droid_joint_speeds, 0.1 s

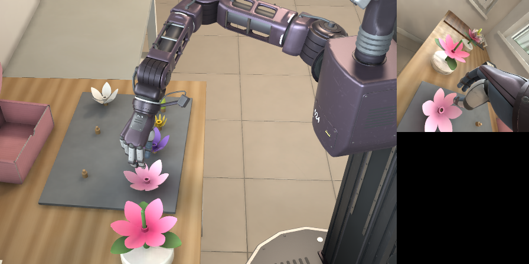R joints 101 43 -108 102 92 -41 6, 525 -70 133, 0 1 -100, 61 79 0, 19, tips 13 23 104, 20 55 106, 5 55 105, -8 34 55, -18 33 50. Torso joints 594. Base. Camera 592 783 1003, -17 -71 -68, -97 22 0

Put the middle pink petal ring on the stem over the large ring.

[-0.25, 0.11, -0.05, -0.03, -0.16, 0.19, -0.11, 0.75, 0.000, 0.000, 0.000, 0.000, 0.000, 0.000, 0.000, 0.000, 0.000, 0.000, 0.000, 0.000, 0.000, 0.000, 0.000, 0.000, 0.000, 0.000, 0.00]
